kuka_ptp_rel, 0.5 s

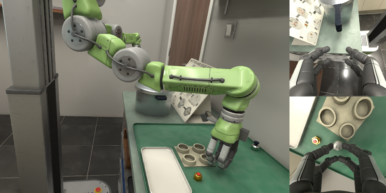R joints 27 7 47 41 141 116 82, 516 -417 48, 0 0 -100, 84 54 0, 18, tips 18 -17 146, 18 17 146, -18 6 142, -18 -6 142. L joints 55 9 67 14 108 -165 27, 404 443 152, 12 -66 -74, -99 -2 -14, 40, tips 18 28 147, 18 -28 147, -18 -28 146, -18 28 146. Torso joints 800. Base. Camera 163 -843 409, 21 92 -33, 98 -19 10

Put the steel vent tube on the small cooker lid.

R: PTP_REL {A1 -12.84, A2 -21.21, A3 20.14, A4 8.44, A5 -6.84, A6 11.51, A7 -34.73}
R: GRIP(3.5)
L: PTP_REL {A1 -0.11, A2 -0.03, A3 -0.03, A4 0.11, A5 -0.07, A6 0.09, A7 0.05}
L: GRIP(39.9)
